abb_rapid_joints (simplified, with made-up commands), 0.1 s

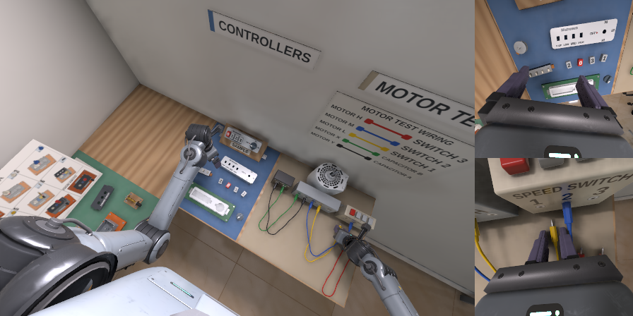R joints 17 51 -63 74 -14 -23 -103, 437 -394 19, 43 1 -90, 2 -100 0, 25. L joints -2 -1 4 103 14 -99 141, 421 274 180, 3 -6 -100, -37 -93 4, 94. Torso joints 654. Base. Camera 209 27 959, 32 17 -93, 47 -88 0
T_ROB_R: MoveAbsJ [17.2,50.9,-63.1,74.0,-13.8,-22.5,-102.6], v10, fine, tool0;
T_ROB_R: g_MoveTo 25.2;
T_ROB_L: MoveAbsJ [-2.1,-1.4,4.2,102.5,13.6,-99.3,140.7], v10, fine, tool0;
T_ROB_L: g_MoveTo 94.0;
Set_torso [654.1];
Set_base [0.0,0.0,0.0];

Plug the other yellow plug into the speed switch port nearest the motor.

T_ROB_R: MoveAbsJ [17.4,50.8,-63.2,73.7,-14.4,-22.7,-102.5], v20, fine, tool0;
T_ROB_R: g_MoveTo 0.2;
Set_base [0.2,0.0,0.0];
